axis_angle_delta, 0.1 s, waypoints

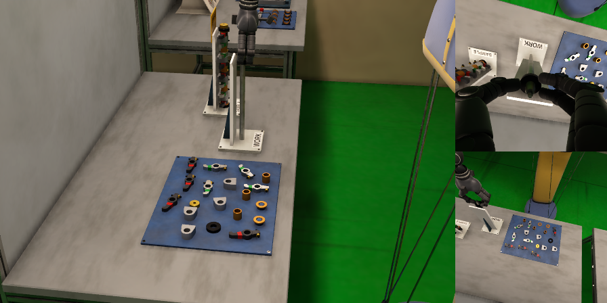R 635 -493 307, 7 0 -100, -3 100 0, 30, tips 0 -29 160, 15 21 161, -15 25 161. Base. Camera 666 1321 1022, 1 -86 -51, -100 -1 0

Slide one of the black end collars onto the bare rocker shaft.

position: 0.0 0.0 -2.0; rotation: 0.04 -1.00 0.01 8.0; gripper: 1.6; thumb: 0.0 0.8 -0.5; index: 0.0 -0.5 -0.2; middle: 0.0 -0.7 -0.3
base: 0.0 0.0 0.0
